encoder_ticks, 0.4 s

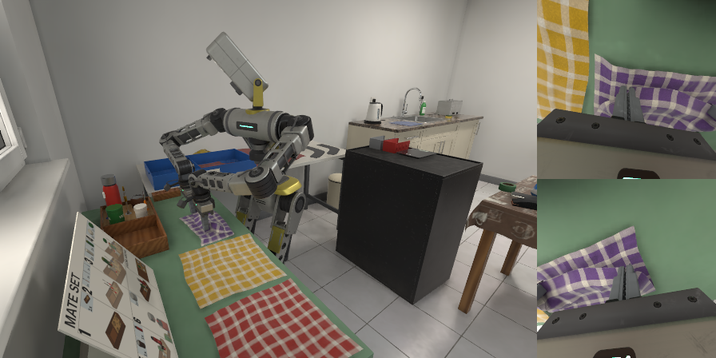R joints 50 57 -84 126 -119 81 90, 284 -193 42, -7 3 -100, -34 -94 0, 2. L joints 66 9 -96 95 67 -83 68, 341 -31 42, -3 1 -100, -34 -94 0, 2. Torso joints 425. Base. Camera 902 746 592, -73 -58 -35, -62 78 -1
2621,2694,1095,3483,692,2970,3070,2,2798,2155,955,3127,2807,1100,2826,2,425,0,0,2048

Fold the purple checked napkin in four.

2650,2665,1065,3443,650,2957,3034,0,2800,2166,944,3118,2775,1134,2860,0,424,0,0,2048
